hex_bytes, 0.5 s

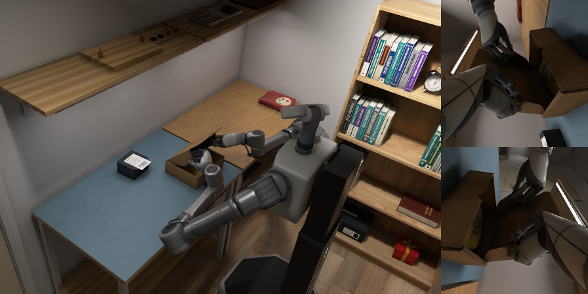R 87 1227 1657, -71 42 56, -69 -29 -66, 1, tips 16 37 134, 24 53 134, 6 56 134, -11 58 131. L -14 1228 1502, -77 42 48, -43 22 -88, 1, tips 16 -35 134, 24 -53 134, 7 -53 136, -11 -57 131. Base. Camera 2161, 6 60 80, 99 -10 0

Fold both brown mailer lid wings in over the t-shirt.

91F7957FB763647824FF17F78137FD8008008007F97E68048008008009298518018846297CFFFF80D7FB8038008008008008008008007F980D800800800
